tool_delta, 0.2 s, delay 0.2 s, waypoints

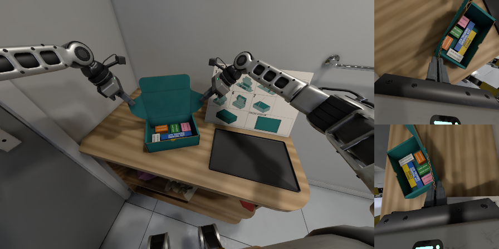R 71 325 481, -64 76 8, 12 -1 99, 2. L -230 303 424, 36 91 22, 49 1 -87, 2. Base. Head -8 46. Camera 493, 0 72 70, 100 0 0

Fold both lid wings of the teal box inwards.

R502475501470500534498 L505520502521502458498 B500500500 E499499
